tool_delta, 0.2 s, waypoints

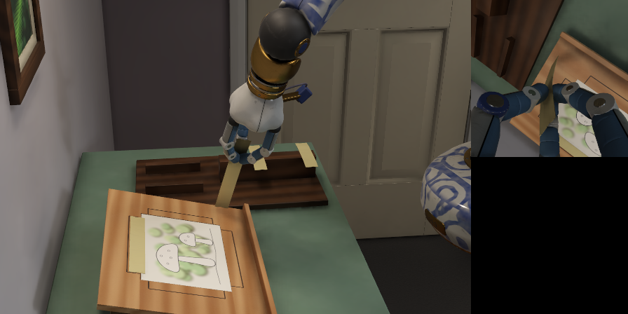R 4 516 1091, -26 91 33, 2 35 -94, 0, tips 0 -9 147, 7 4 146, -5 3 147. Camera 1472, 0 43 90, 100 1 0

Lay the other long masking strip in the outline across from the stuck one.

R500538500500500500500t500506497i494497496m509495495
